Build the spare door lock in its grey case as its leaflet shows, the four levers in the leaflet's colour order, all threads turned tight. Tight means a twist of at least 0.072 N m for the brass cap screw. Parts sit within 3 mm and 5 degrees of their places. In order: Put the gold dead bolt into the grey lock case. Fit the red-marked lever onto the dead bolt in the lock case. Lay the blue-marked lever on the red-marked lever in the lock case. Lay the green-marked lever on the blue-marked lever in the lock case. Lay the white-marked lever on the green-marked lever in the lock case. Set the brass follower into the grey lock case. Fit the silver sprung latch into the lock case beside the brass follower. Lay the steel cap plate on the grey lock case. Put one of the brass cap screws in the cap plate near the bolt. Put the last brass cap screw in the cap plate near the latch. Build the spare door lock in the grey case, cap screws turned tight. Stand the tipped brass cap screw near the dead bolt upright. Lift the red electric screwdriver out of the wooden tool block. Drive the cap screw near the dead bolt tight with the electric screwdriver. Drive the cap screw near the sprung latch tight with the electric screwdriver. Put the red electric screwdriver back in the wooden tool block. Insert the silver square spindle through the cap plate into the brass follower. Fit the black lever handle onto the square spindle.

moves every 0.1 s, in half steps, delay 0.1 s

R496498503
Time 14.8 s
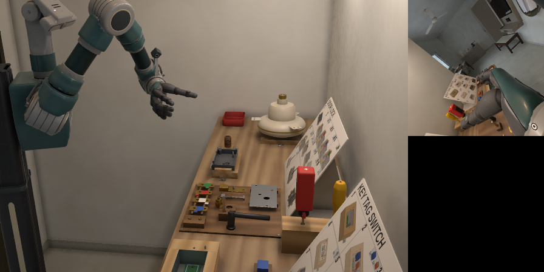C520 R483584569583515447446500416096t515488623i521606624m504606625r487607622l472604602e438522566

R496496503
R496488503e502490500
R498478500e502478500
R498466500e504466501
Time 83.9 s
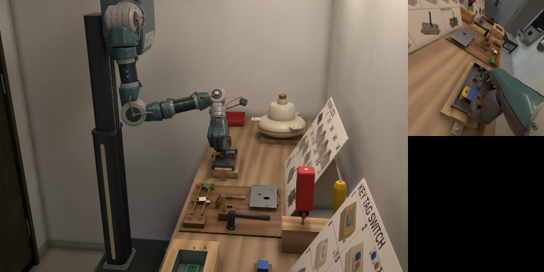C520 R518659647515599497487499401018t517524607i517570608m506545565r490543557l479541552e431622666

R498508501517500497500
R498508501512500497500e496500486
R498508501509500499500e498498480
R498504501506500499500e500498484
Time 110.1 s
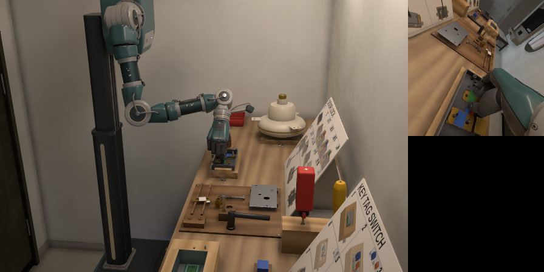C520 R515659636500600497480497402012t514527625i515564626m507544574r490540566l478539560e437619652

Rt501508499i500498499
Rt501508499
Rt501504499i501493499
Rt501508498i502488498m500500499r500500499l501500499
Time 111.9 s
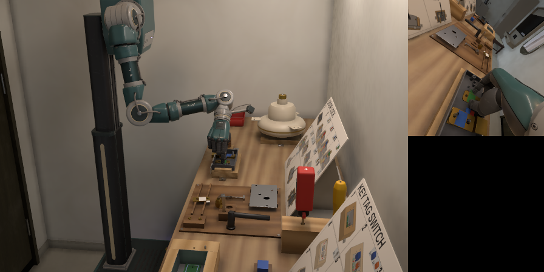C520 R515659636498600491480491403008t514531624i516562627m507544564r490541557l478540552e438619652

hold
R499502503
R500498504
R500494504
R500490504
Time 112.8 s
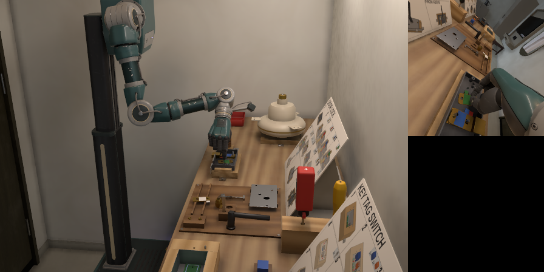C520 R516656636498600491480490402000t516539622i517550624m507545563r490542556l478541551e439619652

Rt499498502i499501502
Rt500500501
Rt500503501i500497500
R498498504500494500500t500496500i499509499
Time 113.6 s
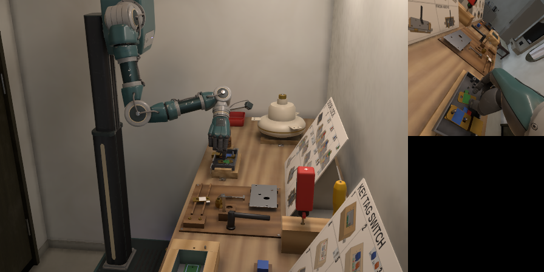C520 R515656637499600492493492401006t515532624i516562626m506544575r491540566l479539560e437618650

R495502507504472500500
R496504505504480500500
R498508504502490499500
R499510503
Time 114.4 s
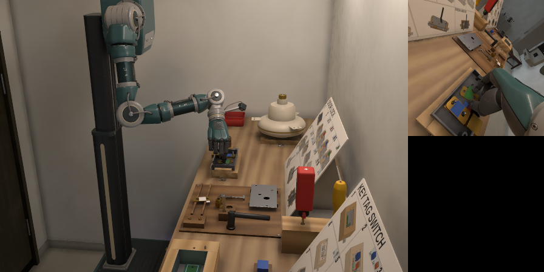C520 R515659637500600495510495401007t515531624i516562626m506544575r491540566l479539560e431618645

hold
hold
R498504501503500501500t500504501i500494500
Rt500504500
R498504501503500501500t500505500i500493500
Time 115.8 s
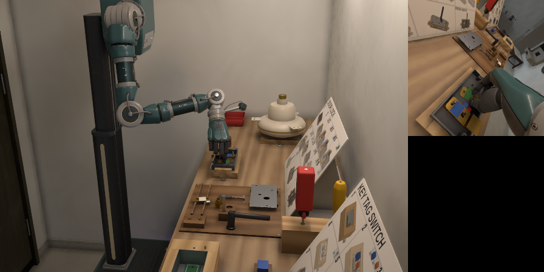C520 R515659637500600497510497401001t515536625i516558627m506544572r491540563l479539557e431618645

R500496504m500500497l500501498
R499494503t500505498r499501498l500501498
R497492502
R497490502t500504499i500497499m500500499
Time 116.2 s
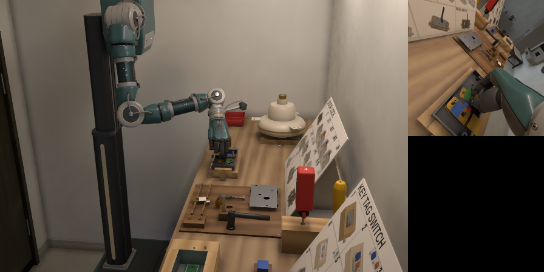C520 R515658638500600497510497401000t515538624i517552625m506544568r490540561l478540555e431618645

R498488501i500497499r500501500
R498490501t500502501i500499501m500499506r500499506l501498505
Rt500503501i500499501
Rt500504500m500500506
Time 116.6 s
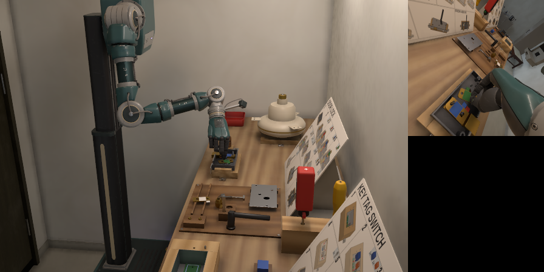C520 R515656638500600497510497401000t515539624i517552625m506544568r490541561l478540555e431618645

Rt500504499i500496499
Rt501506498i501494498m500500498r500501498l500501499
Rm500500497l500501498
Rr500500497
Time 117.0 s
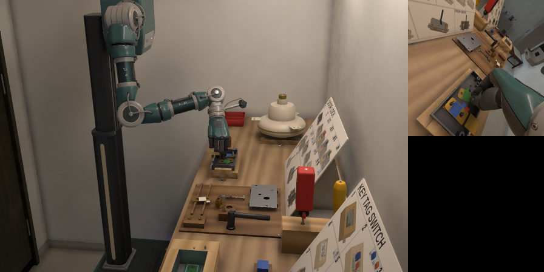C520 R515656637500600497510497401000t515540625i517551626m506544573r490540565l479539559e431618645

Rm500500497r500500498l500500498
R499500503498498504500t500504499i500497499m500500498
R501500502497496511500t500498499i499503500m500500501r500500501l500500501
R504500502496494516500t500492499i498513501m500500504r500500502
R505500504494492517500t500491499i499512500l501499502
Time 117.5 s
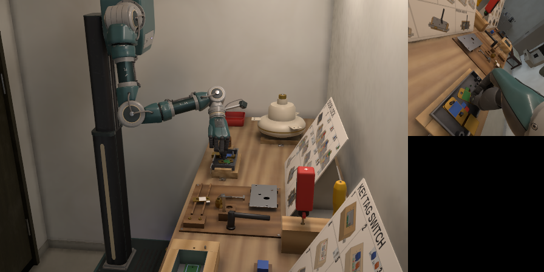C520 R515657637497600496511496401000t515540625i517552626m506544570r490540562l478539556e432618645

R502502503494492517500i499509500r500500502l500500502
R502502503494492517500t500496501m500500501r500500502
R502502503495494519500l500500501
R504502502495494519500
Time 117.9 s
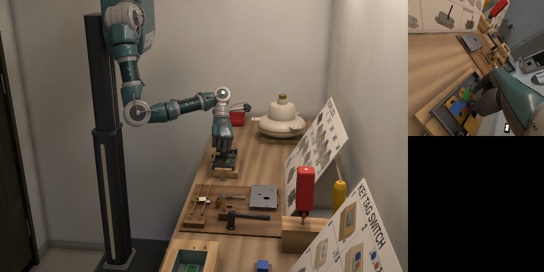C520 R516657637485598492517494402007t515531624i516563626m506544574r490540565l478539559e438617645

R501500502496494514500
R499500503t500501500
hold
hold
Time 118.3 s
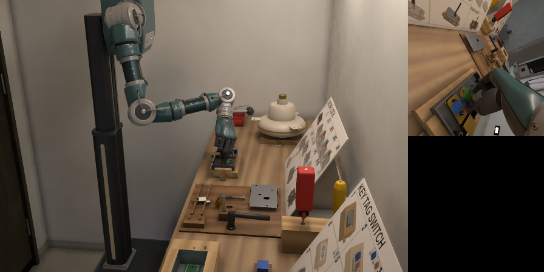C520 R516657637475596488522494403008t515531625i515563626m506544574r490540566l478539560e441616645

R499502503
R502504503502502499500
R502506503
hold
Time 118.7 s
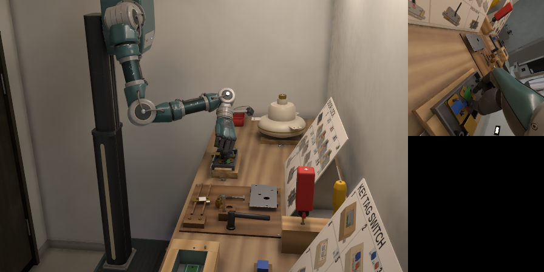C520 R516658637476596489521494402007t515531625i515563626m506544574r490540566l478539560e442616645

R498504501
R498504501
hold
R498502501
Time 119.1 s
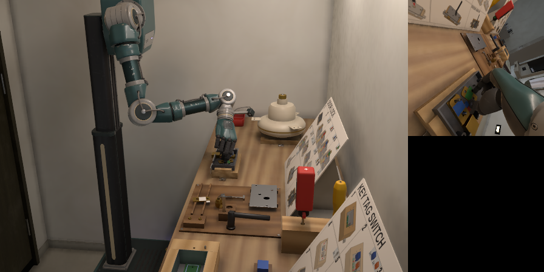C520 R516659637476596489521494402007t514531625i515563626m506544574r490540566l478539560e442616645

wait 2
Rt501506500i500495500
hold
R498500501i501495500
Rt501506500i500497500
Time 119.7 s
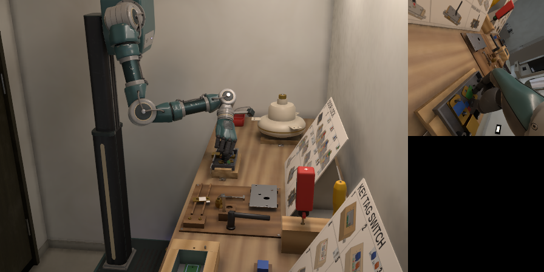C520 R516659637476596490521495402002t514535625i515560626m506544574r490540566l478539560e442616645

Rt501506500i500499500
Rt500503499i500497499
Rt501505498i501493498m500500499r500500499l501500499
Rt502506497i502490497m500500497r500500497l501500497
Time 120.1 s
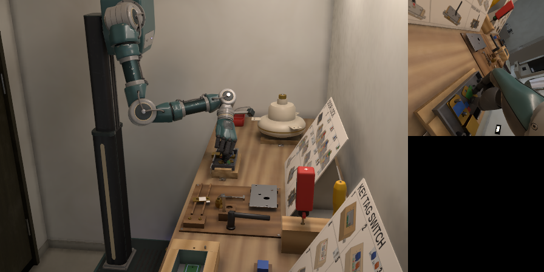C520 R516659637476596489521494402000t514538625i515560626m506544574r490540566l478539560e442616645

hold
Rt501507498m500500497r500500497
Rm500500497r500500497l500500497
hold
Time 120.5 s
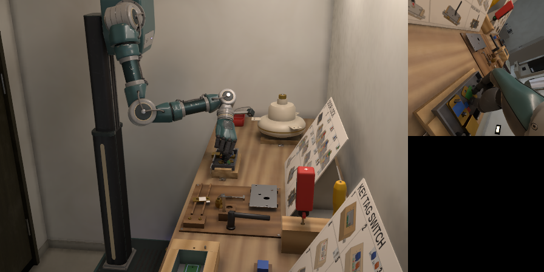C520 R516659637476596489521494402000t514537625i516559626m506544571r490540563l479539557e442616645

Rm500500497r500500497
Rm500500497r500501498l500501498
hold
Rm500500497r500501499
hold
R498498504
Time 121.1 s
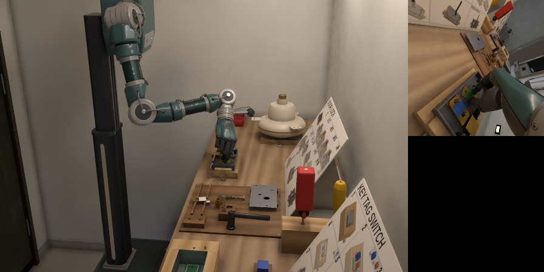C520 R516659637476596489521494402000t514537625i516558626m506544566r490541559l478540553e442616645

R498496504
hold
R498494501t501506498i500494498m500500501r500501500l500501500
Rm500500502l500501501
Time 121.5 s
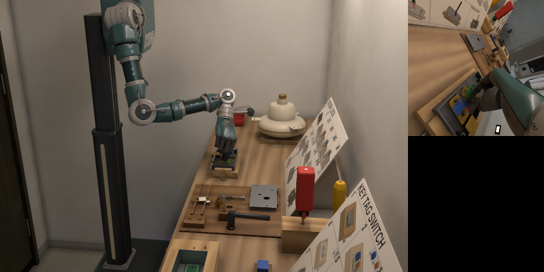C520 R516658637476596489521494402000t515541624i517553624m506544565r490541559l478540553e442616645

Rt501502499r500500501l500500501
Rt500502501i500498501m500500508r500499507l501498506
hold
Ri500497500m500500506
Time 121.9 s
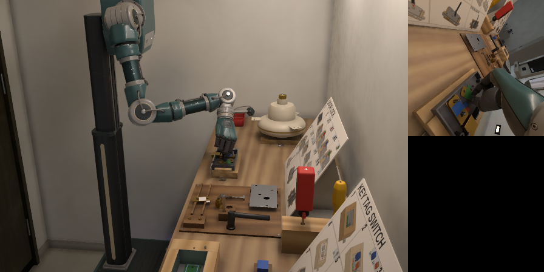C520 R516658637476596489521494402000t514541624i516554626m506544570r490541562l479539556e442616645

Rt501505498i501494498m500500501
Rt501506498i501494498m500500497r500500498l500501498
Rr500500497l500500498
Rm500500497l500500497
Rm500500497r500500497l500501498
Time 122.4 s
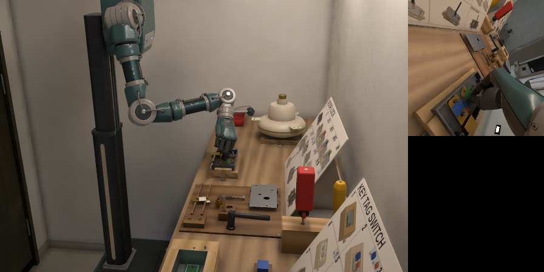C520 R516658637476596489521494402000t514541625i517552626m506544571r490541563l479539557e442616645

hold
R499502503l500501499
R498504501
R498504501t501505498
R498504501
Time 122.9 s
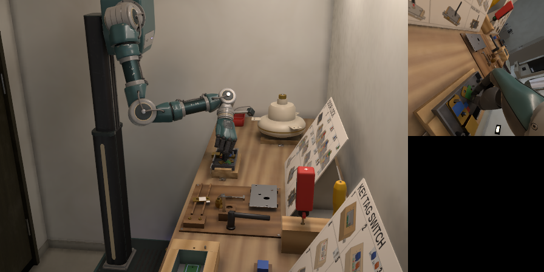C520 R516658637476596489521494402000t514541625i517552626m506544568r491541561l478540555e442616645

Ri501496498
Rt501507498i501494498m500500499r499501499l500500499
Rt502507498m500500498r499501498l500501498
hold
Ri501493498m500500498r500501498
hold
R497504499t502507498
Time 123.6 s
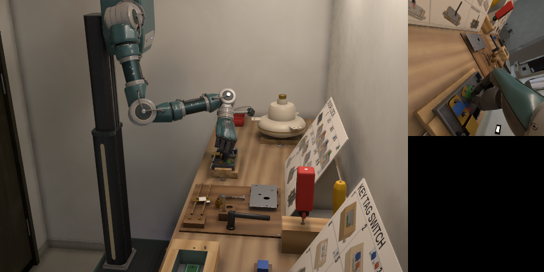C520 R517658637476596490521495402000t514541624i517552626m506544566r490542559l478541553e442616645

R496504498t502508498
R494504494
R496506493
R496506493t502508498
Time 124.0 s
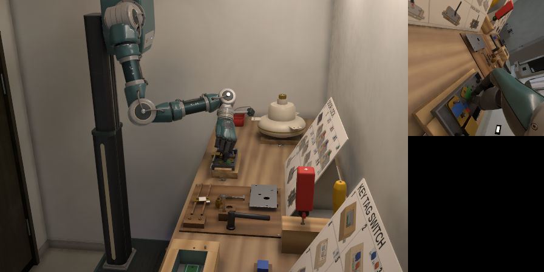C520 R516658636476597490521495402000t513541625i517551626m506544566r490542558l478541553e442616645

Rt502507498
Rm500500501r500500501
R496504500i501494498r500499501l501499501
hold
Rt502506498i501495498m500500501
Ri501494498
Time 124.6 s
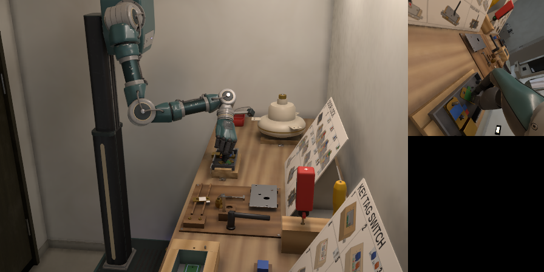C520 R516658636476597490521495402000t513541625i517552626m506544567r490541559l479540554e441616644

hold
R496500500t502504498i501496499
R496492500t502495499i500505500m500500503r500500502l500500502
R498490501500498496500t501486500i499515501m500500506r500498504
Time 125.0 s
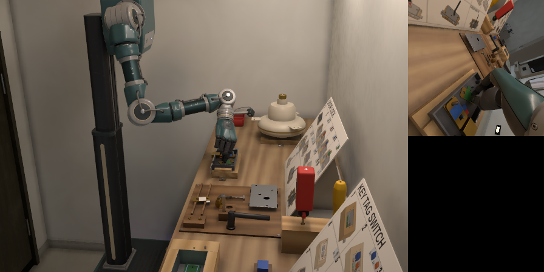C520 R516658636476596490521495402000t514541624i517552626m506544567r490541560l479540554e441616644

R501492502503494489500t501484500i499514500m500500506l501498503
R501498502507490484500i498513500m500500504r500498503l501498503
R503498501507490484500t500494500r500500502l500499503
R503500501507490484500t500499500m500500501
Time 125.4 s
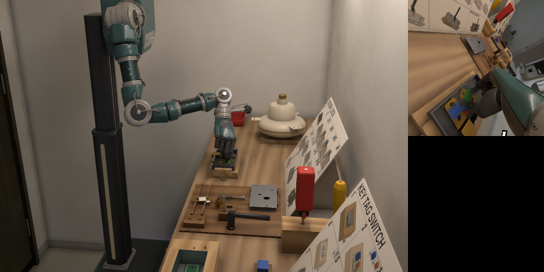C520 R517657635484598492525496403014t515526624i516566626m506544574r490539564l479538558e438616643

R505500501506490483500r500501501
R503502501508490482500r500501501
R503500501509490483500
R502500499505492488500
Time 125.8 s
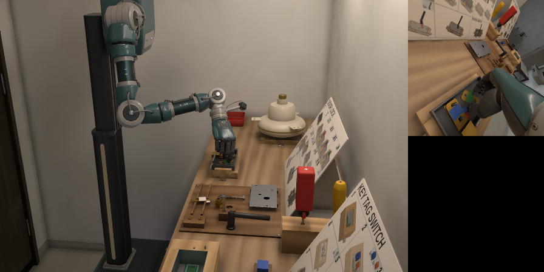C520 R518658635496600496531498405015t515525624i515567626m506544574r490540565l478539559e432616641

Ri500502500
R499500503501500497500
hold
hold
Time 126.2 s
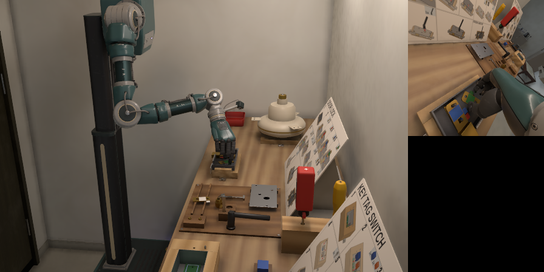C520 R519658635500600498533498406016t515525624i515569626m506544574r490540566l478539559e429616639

R499502503t500501500
R500504504
R500506504
R499506503
R498506501
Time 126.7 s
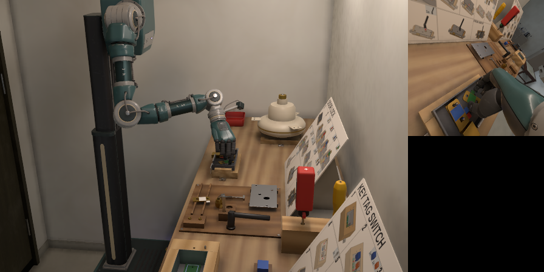C520 R519659636500600498533498406015t515526624i515569626m506544574r490540566l478539559e429616640

R498504501
hold
hold
R498504501504500502500i500499500
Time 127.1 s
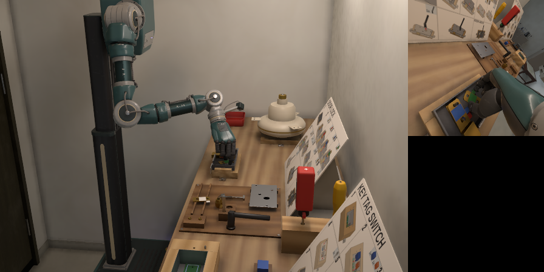C520 R519659636500600498533498406015t515526624i515569626m506544574r490540566l478539559e429616640

R498504501506500503500t501504499i501494499m500500499r500500499
R498502501508500502500t501506499i501492498m500500497r500500497l501501498
R498504501508500502500
Rt501505499i501494498m500500497r500500497l501501497
